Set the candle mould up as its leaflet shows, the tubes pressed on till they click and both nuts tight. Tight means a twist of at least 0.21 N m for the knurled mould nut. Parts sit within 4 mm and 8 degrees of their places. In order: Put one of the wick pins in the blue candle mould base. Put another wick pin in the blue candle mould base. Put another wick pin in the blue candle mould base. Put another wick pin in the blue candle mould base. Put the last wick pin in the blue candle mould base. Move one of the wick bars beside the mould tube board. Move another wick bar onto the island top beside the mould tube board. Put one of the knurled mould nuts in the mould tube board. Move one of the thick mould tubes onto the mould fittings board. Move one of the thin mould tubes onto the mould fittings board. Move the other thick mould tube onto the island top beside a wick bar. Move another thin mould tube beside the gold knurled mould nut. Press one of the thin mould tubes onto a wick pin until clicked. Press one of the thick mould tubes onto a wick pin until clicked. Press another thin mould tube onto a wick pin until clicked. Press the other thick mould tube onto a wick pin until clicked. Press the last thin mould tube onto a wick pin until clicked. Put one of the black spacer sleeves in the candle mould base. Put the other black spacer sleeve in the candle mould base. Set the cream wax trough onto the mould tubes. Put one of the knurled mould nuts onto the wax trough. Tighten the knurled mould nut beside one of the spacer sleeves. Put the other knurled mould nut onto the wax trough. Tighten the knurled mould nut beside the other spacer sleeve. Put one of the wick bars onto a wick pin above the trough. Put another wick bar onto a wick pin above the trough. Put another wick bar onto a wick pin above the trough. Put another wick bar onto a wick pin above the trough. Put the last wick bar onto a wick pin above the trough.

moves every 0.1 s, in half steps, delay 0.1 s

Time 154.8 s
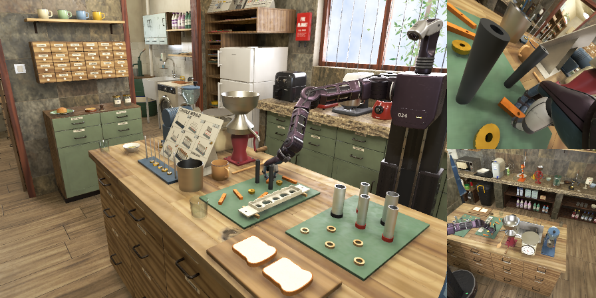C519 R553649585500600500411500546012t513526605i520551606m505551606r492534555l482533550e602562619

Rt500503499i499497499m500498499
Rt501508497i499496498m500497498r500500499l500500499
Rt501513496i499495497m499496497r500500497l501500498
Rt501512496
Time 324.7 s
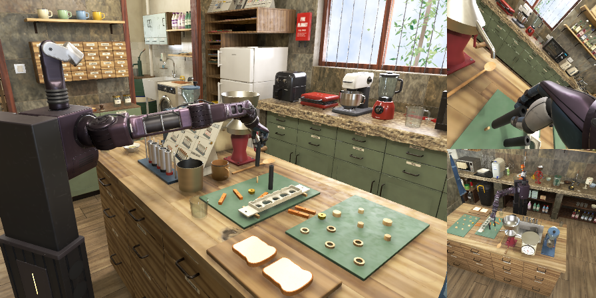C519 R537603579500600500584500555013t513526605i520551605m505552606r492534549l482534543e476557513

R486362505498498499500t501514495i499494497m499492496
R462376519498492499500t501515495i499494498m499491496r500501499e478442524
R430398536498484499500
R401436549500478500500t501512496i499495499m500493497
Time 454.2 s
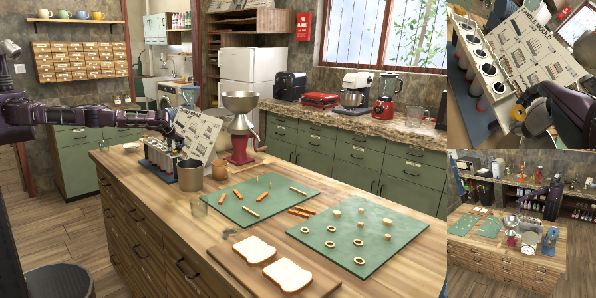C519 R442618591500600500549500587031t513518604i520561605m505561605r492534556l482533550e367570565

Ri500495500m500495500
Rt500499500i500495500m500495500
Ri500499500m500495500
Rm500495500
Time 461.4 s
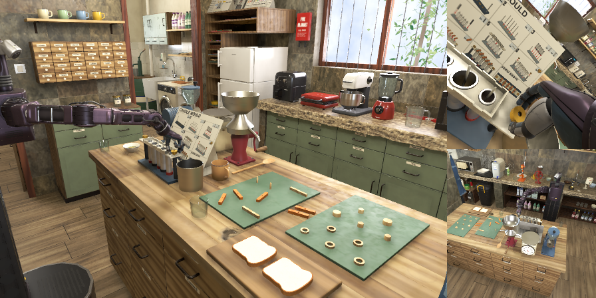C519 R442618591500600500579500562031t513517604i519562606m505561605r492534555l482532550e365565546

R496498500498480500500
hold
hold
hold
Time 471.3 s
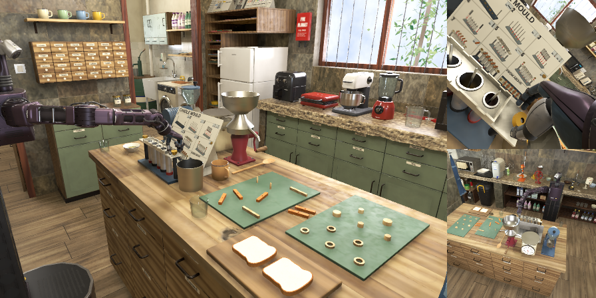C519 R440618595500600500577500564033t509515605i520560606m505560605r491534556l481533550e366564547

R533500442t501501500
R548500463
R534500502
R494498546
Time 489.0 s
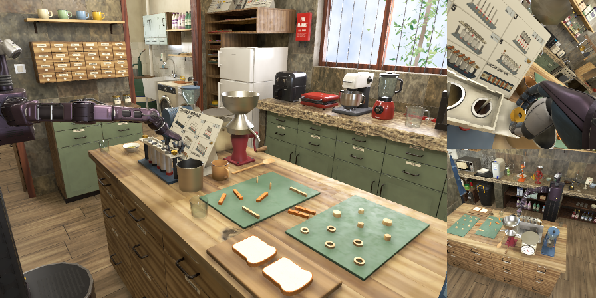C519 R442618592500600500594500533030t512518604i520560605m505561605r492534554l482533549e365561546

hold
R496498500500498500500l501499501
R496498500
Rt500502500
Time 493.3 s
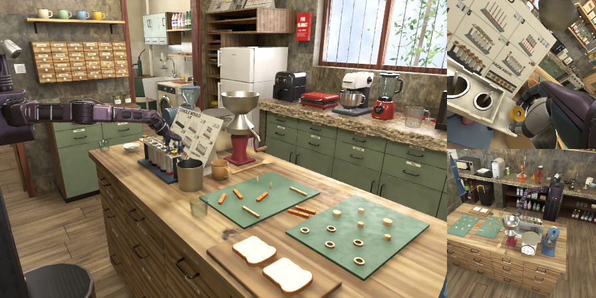C519 R442618591500600500591500541029t512519605i520560606m505560605r492534555l482532550e365562546

R489496513
R481494525
R473494525
R476496507
R498498468
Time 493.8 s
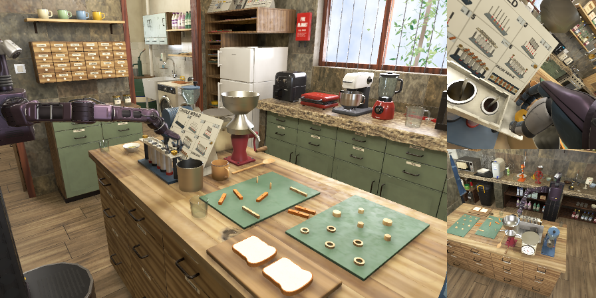C519 R439618594500600499591500541029t512519605i520560606m505560605r492534555l482532550e365561545

R521498437
R537500446
R535500484
R506500540
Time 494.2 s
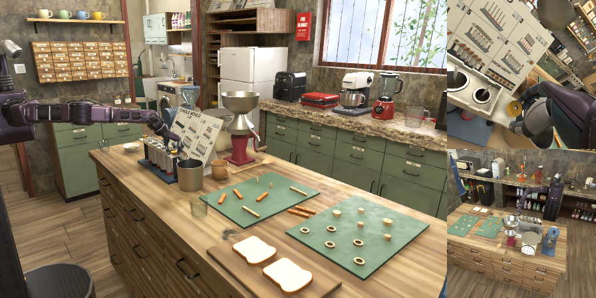C519 R442618587500600500591500541030t512519605i520562606m505561605r492534555l482532550e365562543

R476498573e504486528
R457496552500500498500
R459496514t506504500
R486500457
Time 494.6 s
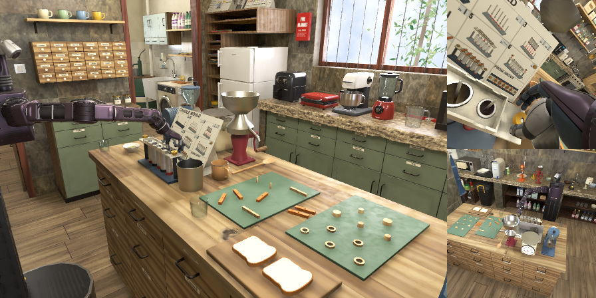C519 R441618595500600500591500541031t511517605i520560606m505560605r492534555l482532550e366560548

R518500431t501500500
R537500446
R535500486
R506498540
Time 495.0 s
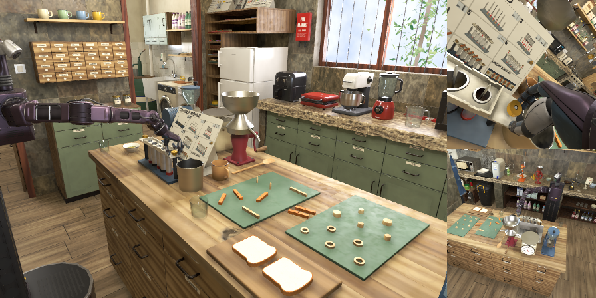C519 R442618587500600500591500541030t513518605i520562606m505561605r492534555l482532550e365562543

R476496571
R457496552e496480494
R459498514t504505500e491480472
R486500457
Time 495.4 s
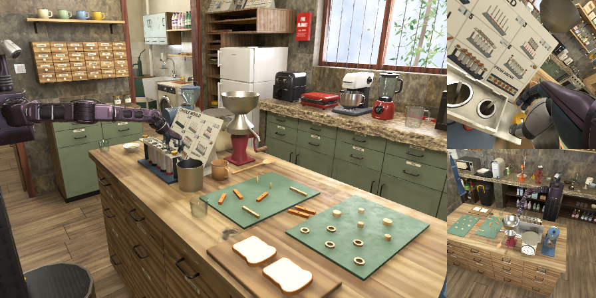C519 R441617595500600500591500541031t512516605i520560606m505560605r492534555l482532550e366561547

R516498431t500501500
R535500446
R535500486
R508498540
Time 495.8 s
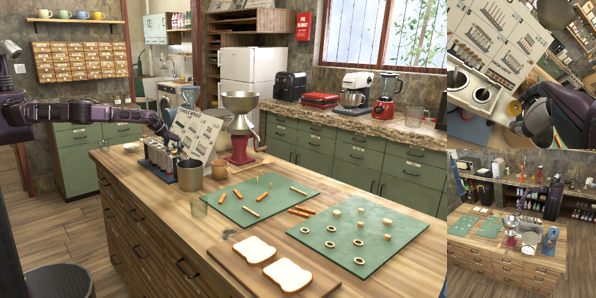C519 R442618587500600500591500541030t513519605i520562606m505561605r492534555l482532550e364561543

R476498571
R457496552
R457498514t506504500e492482470
R486498459e492492462
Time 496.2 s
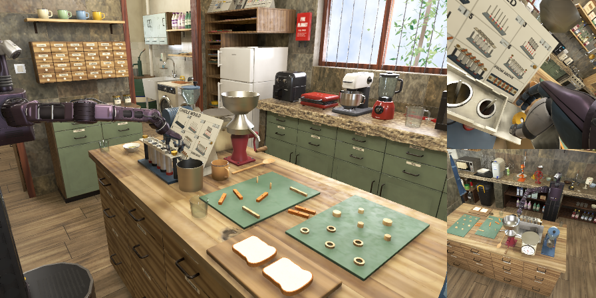C519 R441618595500600500591500541031t511517605i520560606m505560605r492534555l482532550e366561547

R518500431
R537500446
R533500488
R506498542
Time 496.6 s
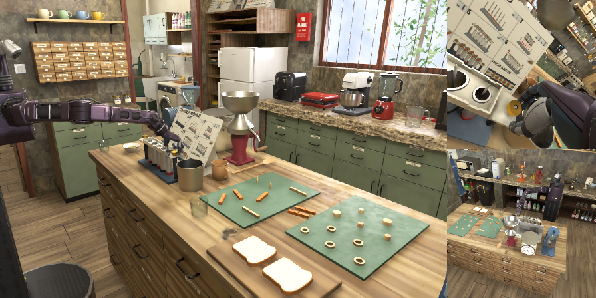C519 R443618586500600500591500541030t513518605i520561606m505560605r492534555l482532550e365562545

R476498571
R459496550
R459496514
R486498457e490492459
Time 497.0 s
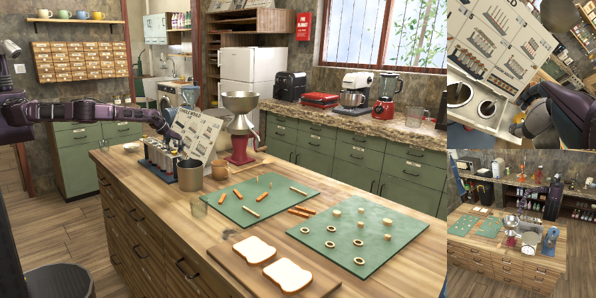C519 R441618595500600500591500541031t512517605i520560606m505560605r492534555l482532550e366560548

R516500431
R537500446
R535500488
R506498542
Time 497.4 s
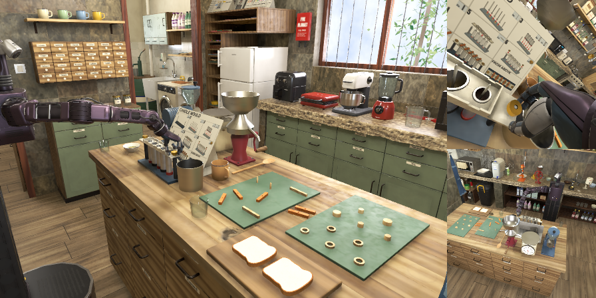C519 R442618586500600500591500541030t513518605i520562606m505561605r492534555l482532550e365561543

R478498569
R474496537
R484496493
R496500470
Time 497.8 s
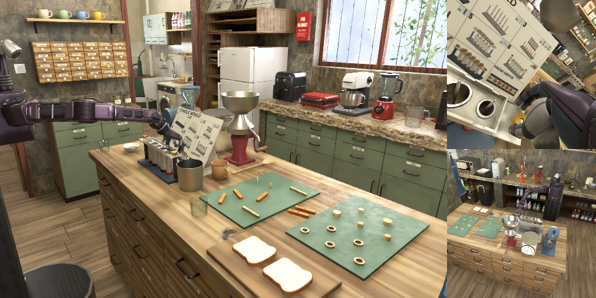C519 R442618595500600500591500541031t512516605i520560606m505560605r492534555l482532550e366560548

hold
R496498498
hold
hold
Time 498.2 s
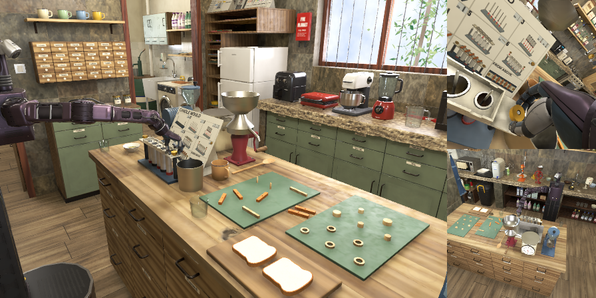C519 R442618591500600500591500541029t513518605i520560606m505560605r492534555l482532550e365561545

hold
hold
hold
Rt500505500i500494500m500495500
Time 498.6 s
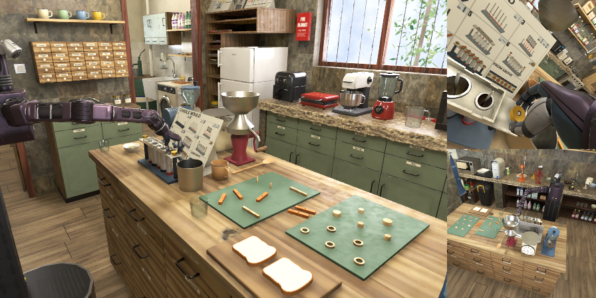C519 R441618591500600500591500541029t513518605i520560606m505560605r492534555l482532550e365561545

hold
Rt500505500i500494500m500495500
Rt500501500i500498500m500499500
Rt501511497i499494498m500495498l500500499
Rt502521493i499490496m500491496r500500497l500500498
R496498500500502500500t503528489i498486495m500487494
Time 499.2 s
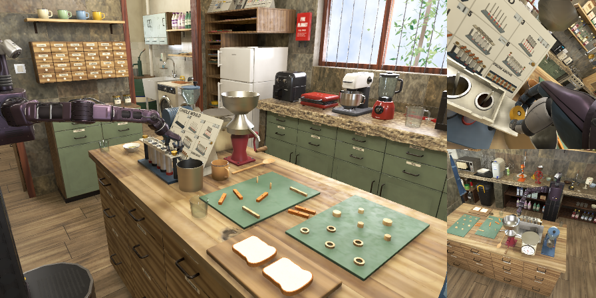C519 R441618591500600500591500541021t513522605i520555606m505556605r492534555l482532549e365561545

R498498500500514500500t502526490l501500498
R498496500500528500500t502526490m499487495r500500498l501500498e501484510
R498496500500536500500r500500498
R498498500500538498500r500500498l500500498
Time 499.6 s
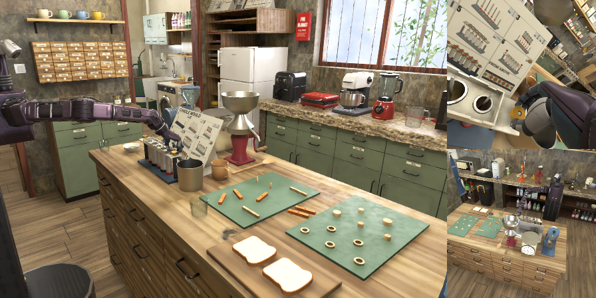C519 R441618591500600500595500530019t512523604i520554605m506555605r492534552l483533547e365559546

R498498498500538498500e503498512
R498498498500538500500t505526490r500500498l500500498
R498498498500540500500
R498498498500540500500
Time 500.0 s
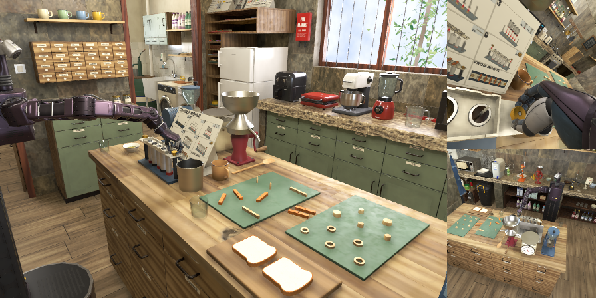C519 R441618591500600500600500505019t511523604i520554605m505555605r492534550l483533545e366558549

R498498498498538500500t506526490r499501498l500501499
R498498498498538500500
R496498498500538500500
R496498496500538500500t508527489m499486494r500501499l500501499
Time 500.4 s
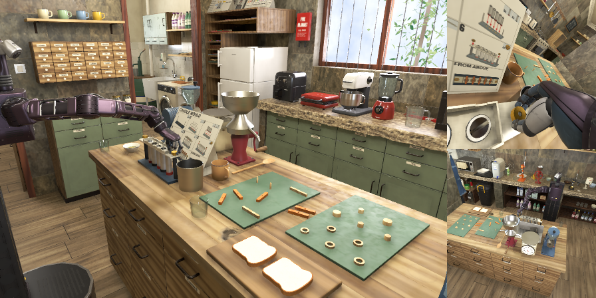C519 R442618591500600500598500480019t509523604i520553605m505556605r491535548l482533544e366557554

R496498496500526500500
Rt510526489r500501499
hold
hold
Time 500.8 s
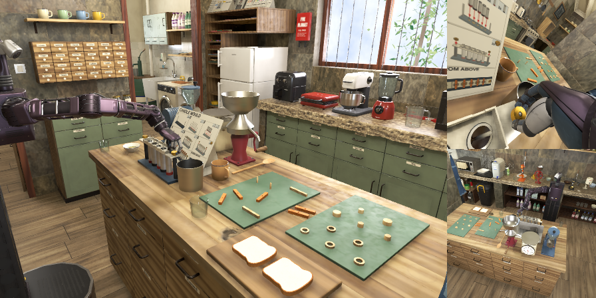C519 R442618591500600501594500466018t511523604i520553605m505556605r492536547l482534543e367558557

R496498496498514500500
R496498496498530500500
R496498498500538502500
R496498498500538502500
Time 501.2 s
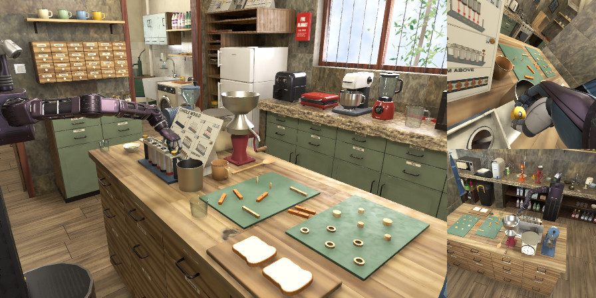C519 R442618591500600500589500455018t511523604i520553605m505556605r492536547l482534543e367558560

R494498496500526500500
hold
hold
Rt509526490m499485493r500501500l500501500
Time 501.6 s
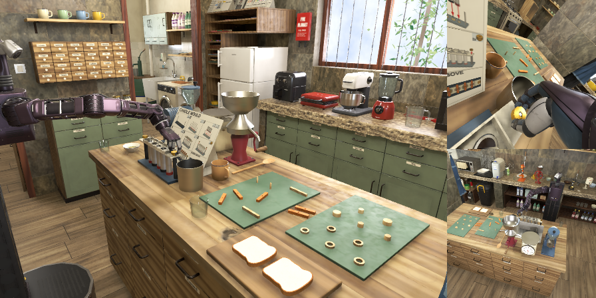C519 R442618591501600500582500443018t511523604i520552605m505556605r492536547l482534543e367559565

hold
R494498496500508502500
R494498496500520502500
R494498498500522500500
R496498500500514500500
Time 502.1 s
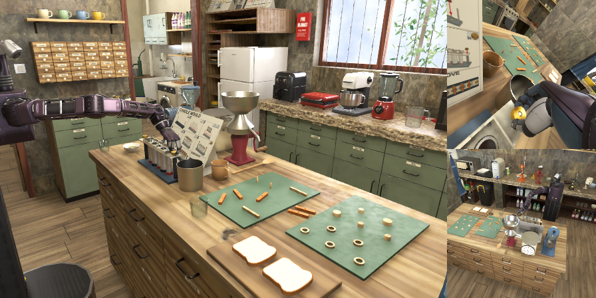C519 R442618591500600500578500438018t511523604i521553605m504555605r492536547l482535543e367560567

Rt511526490
hold
hold
R496498498500514500500
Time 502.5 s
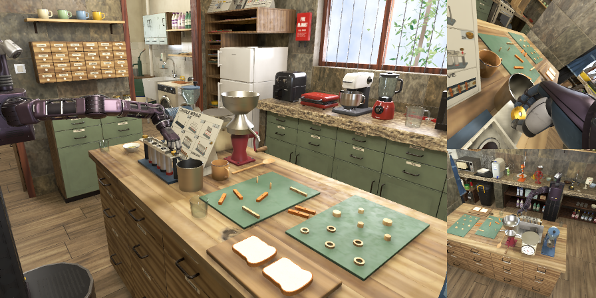C519 R442618591500600501576500435018t511523604i521552605m504556605r492536547l482535543e367561569

R496498498500526500500
R496498498498524500500
hold
Rt512527489i497489496
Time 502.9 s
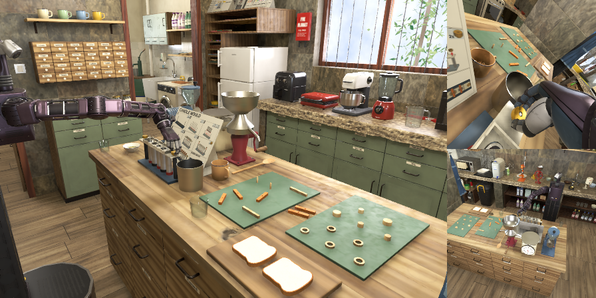C519 R442618591500600500568500426018t511523604i521552605m504556605r492536547l482535543e366563574

hold
hold
R496498500500486500500t506514496i498494498m501492497
R496498500500472500500t499500500i500499500m500499500
R496496500500468500500t500498500i500502500m500502500
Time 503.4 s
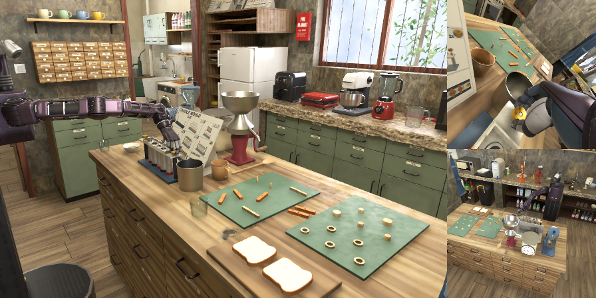C519 R442618591500600500569499428018t511523604i521552605m504556605r492536547l482535543e366563574

R498492500500478500500t500496500i500504500m499504500e501480478
R498472502500508500500t500493500i500510500m500509500r500500501l500500501e499486518
R494448502500532500500t501493500i499510500m501507500r500497503l501497503
R482434503500518500500i499507500m502503500r500499504l500499503
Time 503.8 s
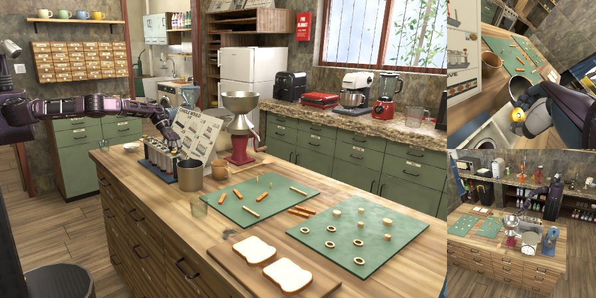C519 R442616591500600499578499437028t511518604i521557605m503560605r492536547l482535543e367559569

R468436500500486500500t501499500r500498504l500499505
R452454491500458500500t501501500r500500505l500500504
R444474491502446502500
R442488495502442502500l501499502
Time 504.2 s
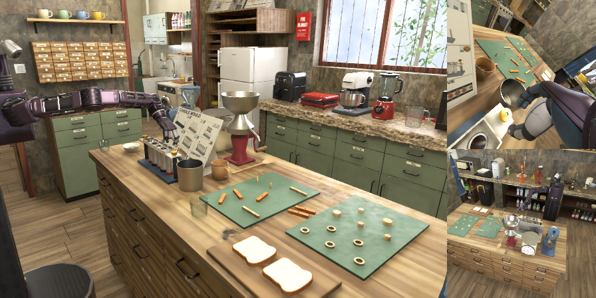C519 R438605591501600499579499439037t512514604i520564605m505564605r492534552l482533548e366551562

R448492499500446502500r500500502
R456494500500456500500e484488433
R466494498500468500500e487494451
R480496499502482502500
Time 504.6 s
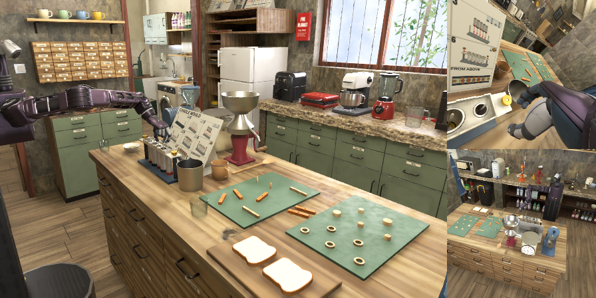C519 R428603590501600500595499470037t512514604i520564605m505564605r492534555l482532550e363548544

hold
hold
R498500502500500500500
hold
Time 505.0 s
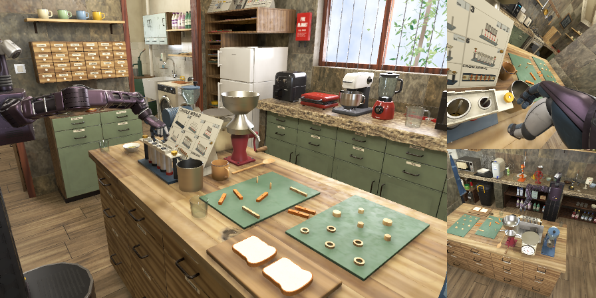C519 R426603590500600500597500477037t512514604i520564605m505564605r492534556l482532550e362548541

hold
B501498500
B503493500
B505484499
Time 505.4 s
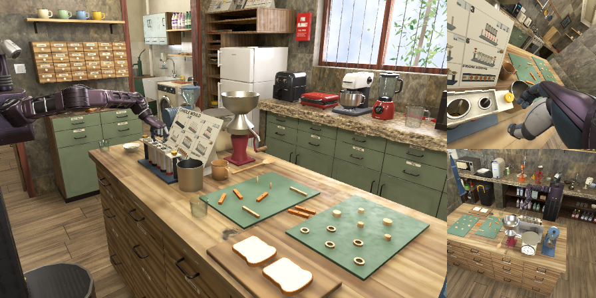C519 R426603590500600500597500477037t512514604i520564605m505564605r492534556l482532550e362548541

B508476499
B512468499
B514461499
B516454498
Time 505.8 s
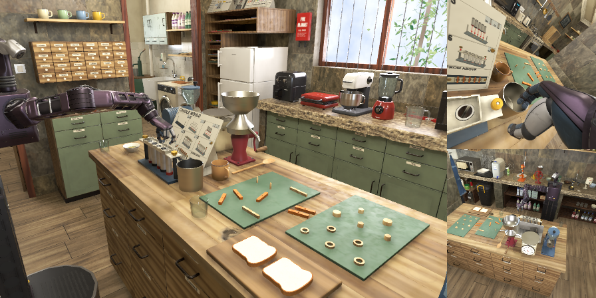C519 R436603582500600500597500477037t512514604i520564605m505564605r492534556l482532550e370548535

B518450498
B520446498
B520444498
B521441498
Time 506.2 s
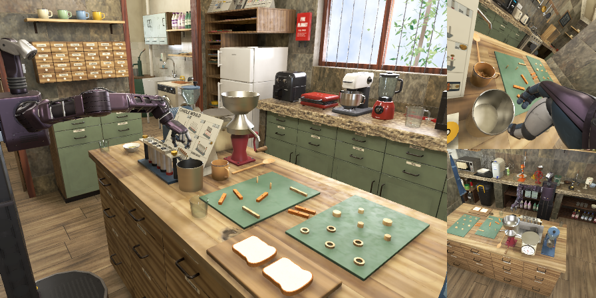C519 R455603568500600500597500476037t512514604i520564605m505564605r492534556l482532550e388548522

B521441498
B521443498
B520446498
B518448498
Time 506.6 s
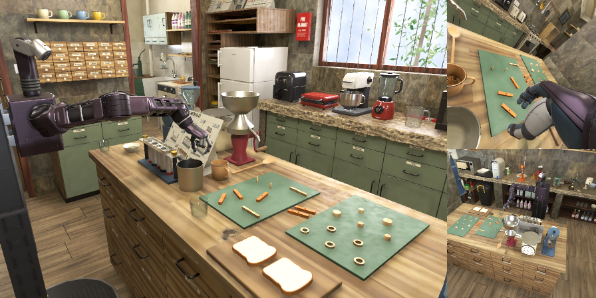C519 R477603552500600501597500476037t512514604i520564605m505564605r492534556l482532550e410548506

B516454498
B515460499
B513466499
B509474499
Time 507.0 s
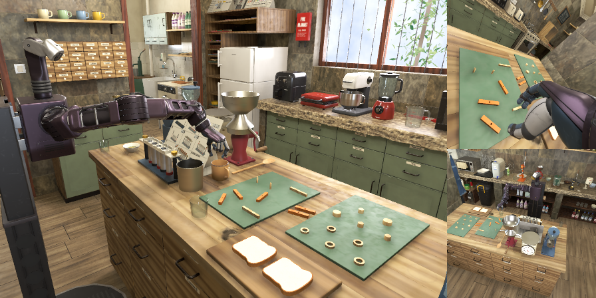C519 R494603540500600501597500475037t512514604i520564605m505564605r492534556l482532550e427547494

B506482499
B503490500
hold
hold
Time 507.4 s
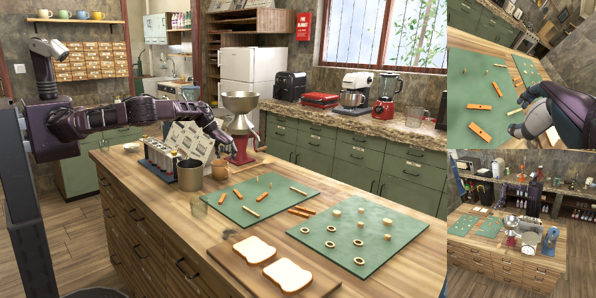C519 R500603535500600500597500475037t512514604i520564605m505564605r492534556l482532550e434547488

hold
hold
hold
hold
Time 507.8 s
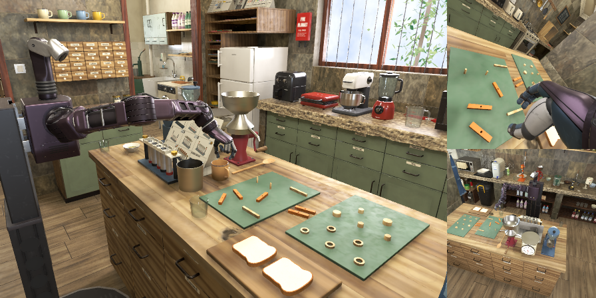C519 R499603536500600500597500475037t512514604i520564605m505564605r492534556l482532550e434548488

hold
hold
R496528502t500505500i500496500m500496500
R494564504
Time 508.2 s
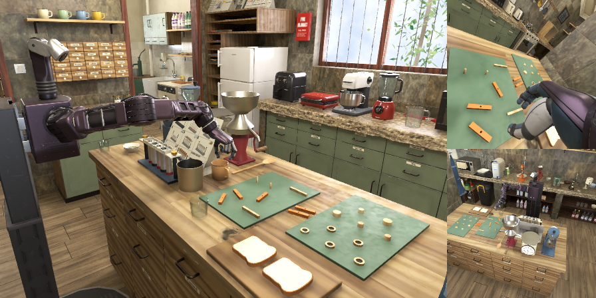C519 R499603536500600500597500475036t512515604i520564605m505563605r492534556l482532550e434548488

R492602504t500501500i500500501m500499500
R492620506t501507499i500497500m500497499r500500499
R490628508500498500500t500499500i500499500m500499500r500499500
R490620508t501509499i499495499m500495499r500500499l500501499e509566516
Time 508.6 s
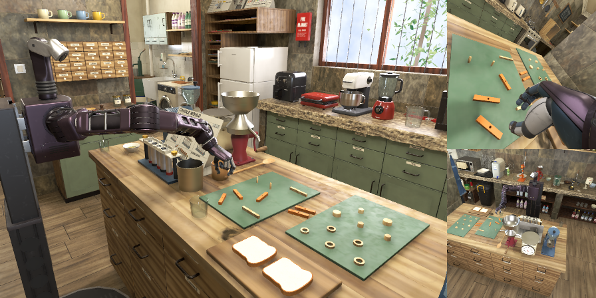C519 R498623536500600500597500475027t513520604i520560605m505560605r492534555l482532550e436555490

R492596504t500499501i500499500m500500501r500500501l500501500e508562512
R494570502500500498500
R496538502l500500501
R496516502i500501500m500501500
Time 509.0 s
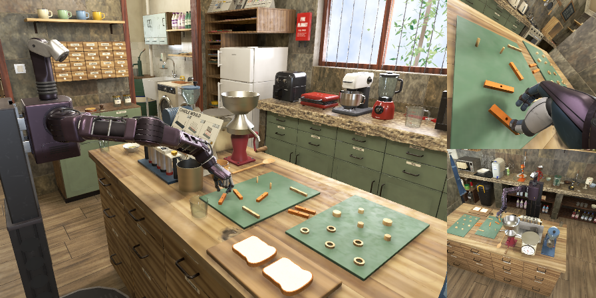C519 R498641537500600500597500476025t513521605i520558605m505559605r492534556l482533550e438566493

hold
Rr500500499
R496498500
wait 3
R496514504500502500500
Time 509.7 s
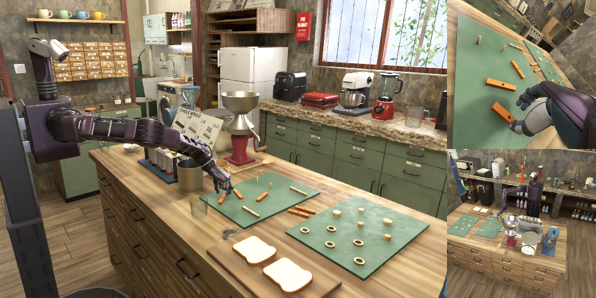C519 R497642537500600500597500476027t513520605i520559605m505559605r492534555l482533550e438567494

R496530506
R496536504498502500500
R498530502
R498518500
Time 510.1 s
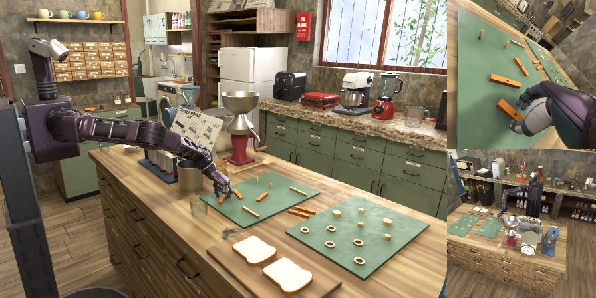C519 R497648538500600500597500475027t513520605i520559605m505559605r492534555l482533550e438570496

R496508502
hold
hold
hold
R498498500t500507500i500495500m500495500
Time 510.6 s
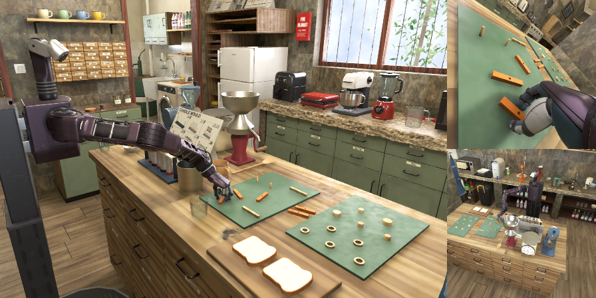C519 R497649538500600499597500475027t513520605i520559605m505559605r492534555l482533550e438571497

hold
Ri500495500m500495500
Rt500507499i500495500m500495500
Rt500506499i500495500m500495500
